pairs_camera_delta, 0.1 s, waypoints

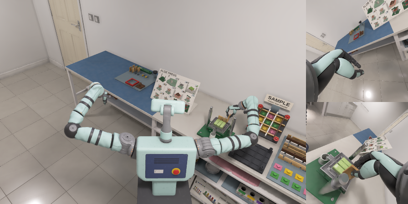R 576 106 1607, -12 82 56, -80 -41 44, 3, tips 11 33 105, 19 49 105, 5 48 105. L -335 3 1504, -3 79 61, -7 60 -79, 1, tips 13 -29 104, 13 -49 105, 6 -37 62. Base. Camera 1240, 3 -79 -61

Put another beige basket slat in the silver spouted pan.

R: position x=-1 y=+17 z=+11 rotation rx=-0.3 ry=-0.1 rz=-0.2 grip=-3 thumb thumb_x=+1 thumb_y=+16 thumb_z=-6 index index_x=-1 index_y=-7 index_z=-3 middle middle_x=+0 middle_y=-8 middle_z=-4 | L: position x=+0 y=+0 z=+0 rotation rx=+0.1 ry=+0.5 rz=+0.2 grip=-1 thumb thumb_x=+0 thumb_y=+0 thumb_z=+0 index index_x=+0 index_y=+1 index_z=+0 middle middle_x=+0 middle_y=+0 middle_z=+0 | base forward=-1 left=+0 turn_left=+0.0
